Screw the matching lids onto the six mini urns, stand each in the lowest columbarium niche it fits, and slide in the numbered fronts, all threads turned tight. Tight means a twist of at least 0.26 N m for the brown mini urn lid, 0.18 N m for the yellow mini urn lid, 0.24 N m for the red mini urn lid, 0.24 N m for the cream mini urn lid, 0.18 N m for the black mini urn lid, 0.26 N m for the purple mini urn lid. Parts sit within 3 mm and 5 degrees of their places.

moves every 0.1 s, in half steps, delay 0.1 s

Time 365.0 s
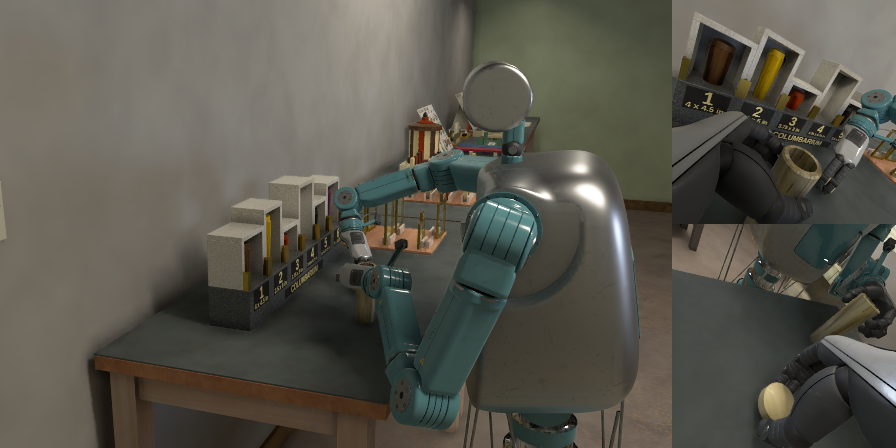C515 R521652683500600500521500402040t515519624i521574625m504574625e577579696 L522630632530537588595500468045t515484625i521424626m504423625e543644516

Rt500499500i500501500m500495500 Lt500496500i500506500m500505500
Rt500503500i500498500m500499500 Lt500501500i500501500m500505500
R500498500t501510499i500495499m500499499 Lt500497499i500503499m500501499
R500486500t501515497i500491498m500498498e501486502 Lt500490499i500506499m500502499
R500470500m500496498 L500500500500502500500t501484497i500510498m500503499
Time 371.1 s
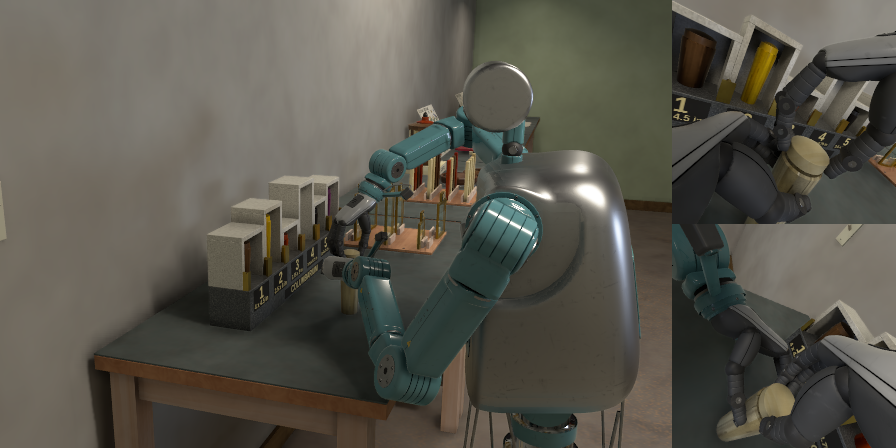C515 R514619645500600500409500457035t514522624i521571625m504572625e592551697 L513630645530538588595500468038t516481624i522428626m504428625e536640529

R498506501500586500500
R498506501500596500500
R498506501500602500500
R498506501500602500500e405476455
R500506503502602499500
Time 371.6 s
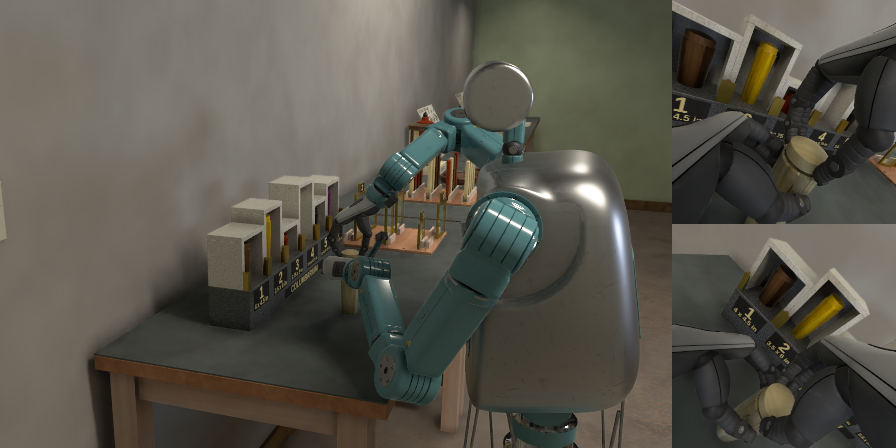C515 R513619645500600499409500542035t514522624i521571625m504572625e575551691 L513630646530538588595500468038t516481624i522428626m504428625e537639529

R500506503502602499500e407478438
R500506503502602499500e416478433
R500506503502598499500
R501506502502584499500
R501506502500564500500
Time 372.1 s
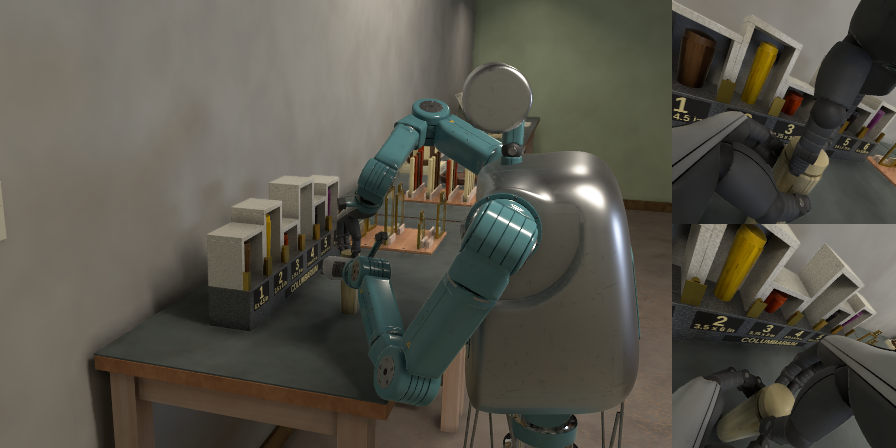C515 R513619646500600500475500597035t514521624i521571625m504572625e556547677 L513630645530538588595500468038t516481624i522428626m504428625e536640529

R501506502500536500500t505532490
hold
hold
R503504500t503523494i500485496m500492498 Lt502477495i499516496m500508498
Rt501507499i500496499m500498499 Lt500493499i500505499m500502499
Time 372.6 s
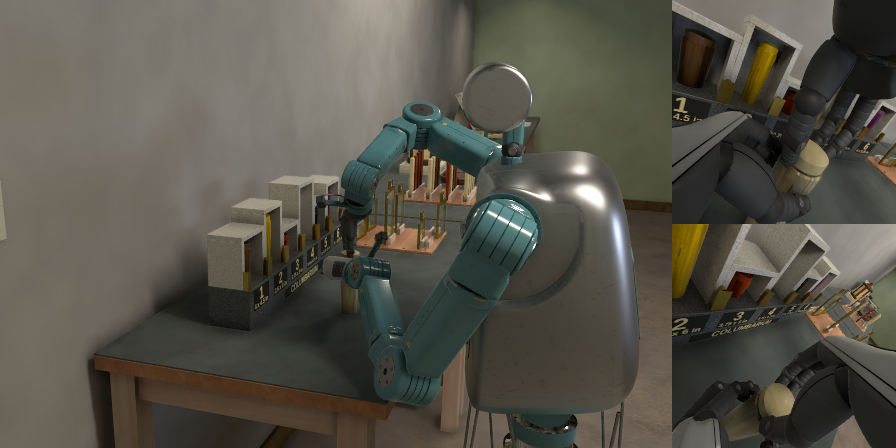C515 R513619646500600500497500600036t515521624i522571625m504572625e554548675 L513630645530538588595500468038t516481624i522428626m504428625e536640529

R503502500499498498500t500499500i500501500m500501500 Lt500501500i500499500m500499500
R503500500499492498500t500499500i499501500m500501500 L500500500t500501500i500498500m500498500
R503500500500482500500t500498500i499502500m500502500e508494504 L500500497t500501500i500498500m500498500
R502500499500472500500t499498500m500502500 L502498493t500501500i500498500m500497500
R500500500500458500500t499494500i500506500m500506500 Lt499504500i500494500m500494500
R501500502500444500500t500494500i500507500 Lm500495500
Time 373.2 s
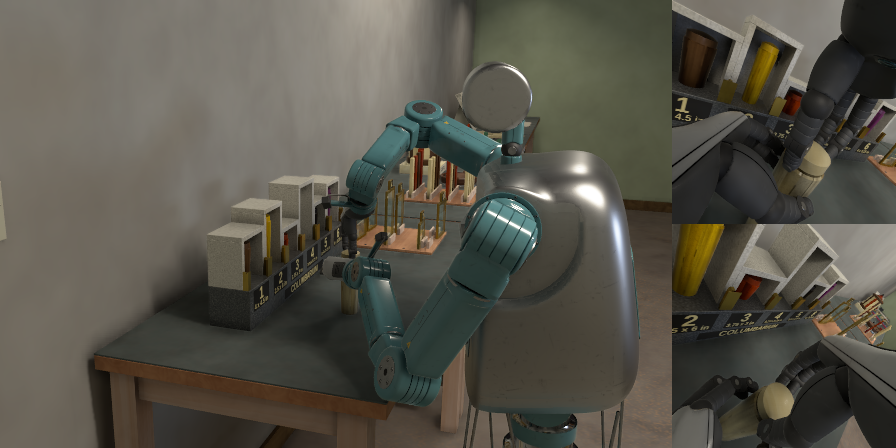C515 R513619646500600500485500599042t515518624i521574625m504575625e556547677 L513630645529538588595500468044t516485625i522425626m504425625e537640529

R501500502500426500500t500496500i500504500e548498536 Lt499502500i499496500
R500500500500410500500t501499500 Lt500499500i499499500
R500500500500402500500e583508555
R500502500500400500500
R500500500500398500500
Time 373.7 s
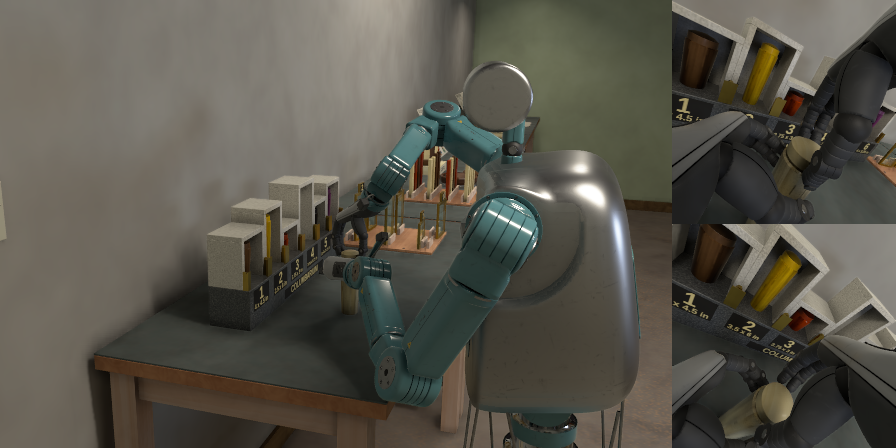C515 R513620646501600500419500558052t515513624i521580625m504580625e575549691 L513630645529538588595500468051t515486625i521420626m504420625e537640528

R500498500500400500500e591526543
R501500502500406500500
R500500500500412500500
R500502500500416500500
R498500501498420501500
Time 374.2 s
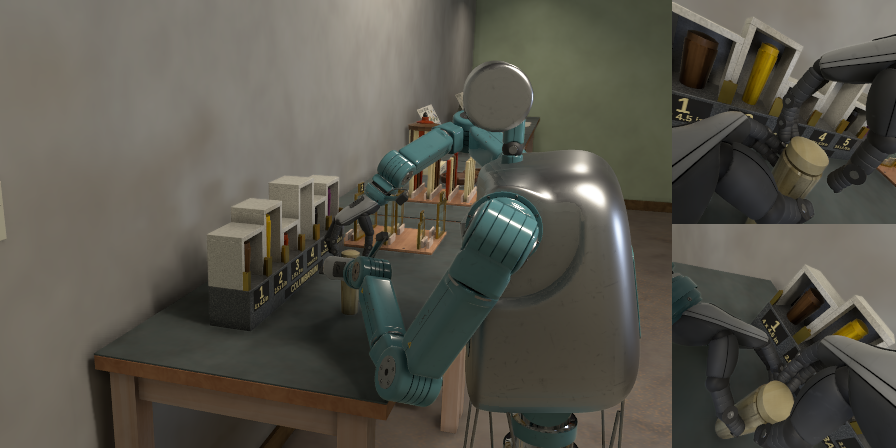C515 R514620646501600501403501477052t515513624i521580625m504580625e591555698 L513630645529538588595500468051t515486625i521420626m504420625e537640528

R498498501498422501500e500532507
R498498501500420500500e486554505
R500502500500416500500e472558503
R500502500500410500500
R502500499500404500500
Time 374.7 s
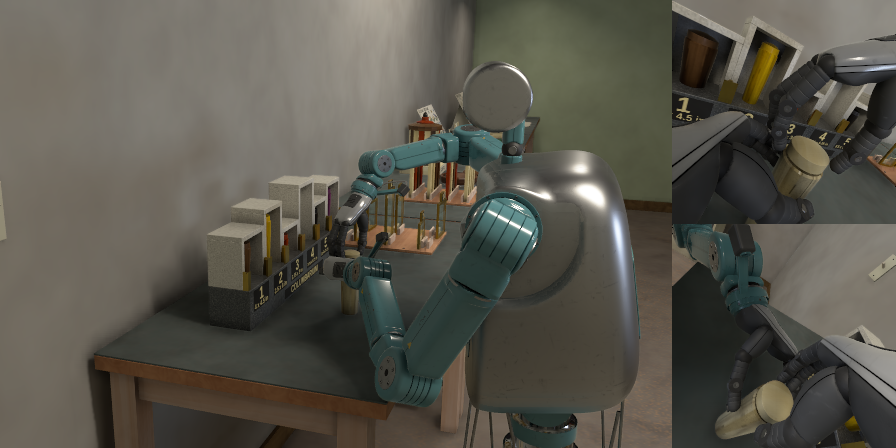C515 R513620646500600500443500418052t515513624i521580625m504580625e587566699 L513630645529538588595500468051t515486625i521420626m504420625e537640528

R500500497500400500500
R499500498500398500500
R500500500500408500500e424502467
R502500499500424500500
R500500500501452502500
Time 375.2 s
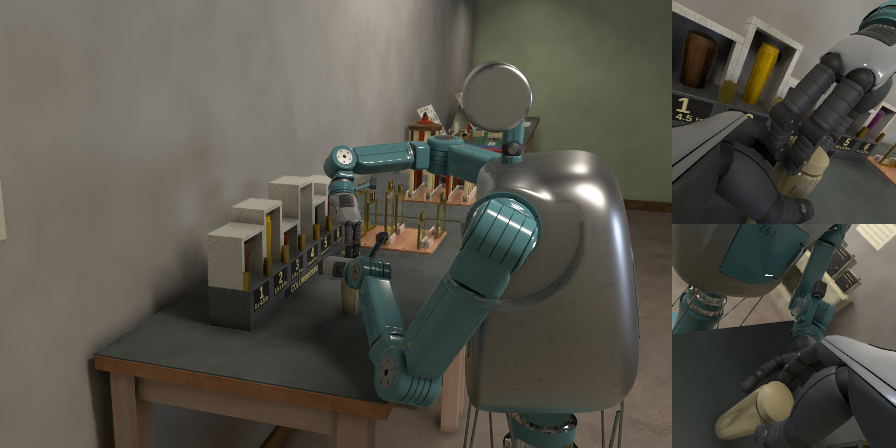C515 R513619646500600500525500403052t515513624i521580625m504580625e568568691 L513630645529538588595500468051t515486625i521420626m504420625e537640528

R500502500501480502500
hold
hold
R500500500
Rt500504500i500497500m500497500 Lt500496500i500504500m500503500
Rt500506500i500495500m500495500 Lt500495500i500505500m500505500
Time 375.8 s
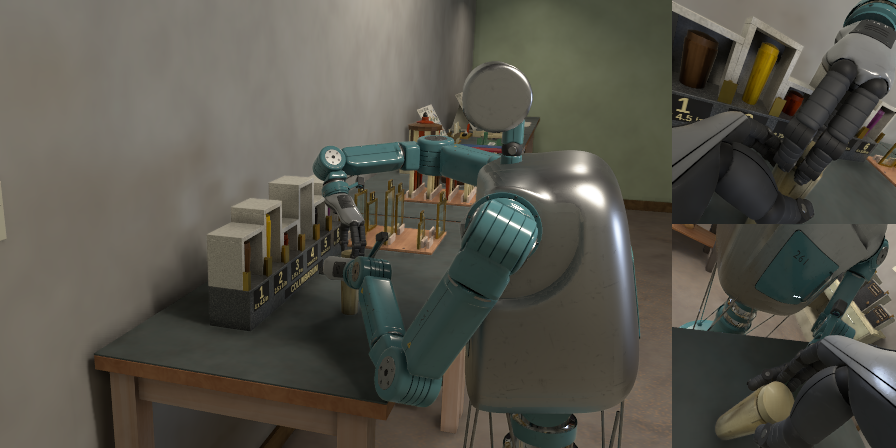C515 R514620646499600500540500408052t515513624i521580625m504580625e566568690 L513630645529538588595500468051t515486625i521420626m504420625e537640528

R502500499m500495500 L500500497t500495500i500505500
R500500497500502500500t500505500i500495500m500495500 Lt500495500i500506500m500505500
Rt500504500i500495500m500495500 Lt500500499i500501499m500505500
R500500500500502500500t500504500i501500500m500495500 Lt500498499i500502499m501500500
R500500500500504500500t500501500i500499500m501500500 Lt501485497i500510498m500503499
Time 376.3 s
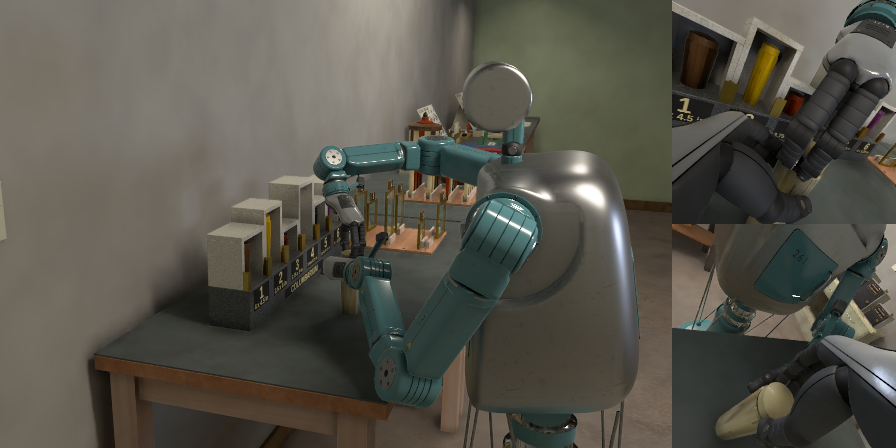C515 R514619645499600500539500408039t515519625i521574626m504573625e567568690 L513630644529538588595500468043t516483624i521425625m504426625e537640528

R500500500500506500500t501514497i500490498m500496499 Lt502472493i499519496m500507497
R500500500500510500500t502525493i499482496m500492497 Lt503466490i499523494m500511497
R501500502500522500500t502523494i499484496
R501500502500534500500t502524494i499483496m501490497 Lt503467490i499523494m500511497
R500500500500546500500t503527492i499481495m501489497e536494518
